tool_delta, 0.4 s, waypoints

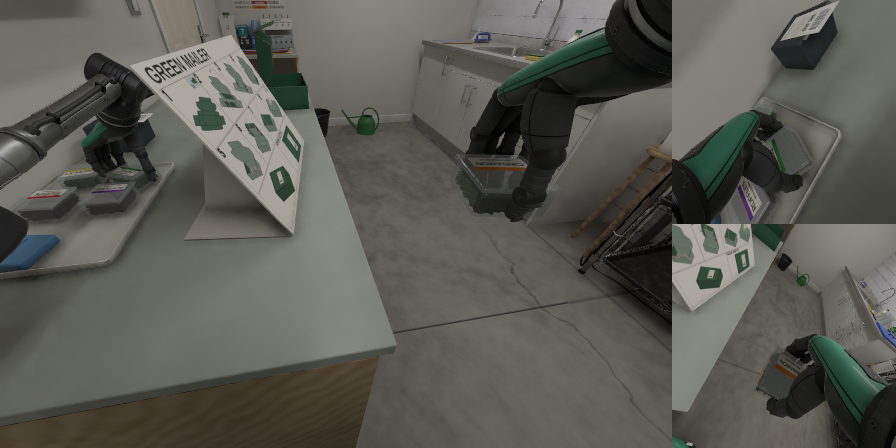R 164 137 225, 0 100 -1, 2 1 100, 67, tips 14 6 124, 21 88 125, 4 88 125, -13 88 122, -29 85 110. L -455 285 515, -1 100 -2, 95 0 -32, 67, tips 15 -5 125, 21 -88 126, 4 -87 125, -13 -86 122, -27 -84 109. Base. Head 0 24. Camera 1173, 0 65 76, 100 0 0

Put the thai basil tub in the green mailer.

R499500501500500500486t501514500i500493500m500496499r500498500l501499499 L499500460500501500486t500487499i500506500m500504500r500503500l500501500 B500500499 E501500
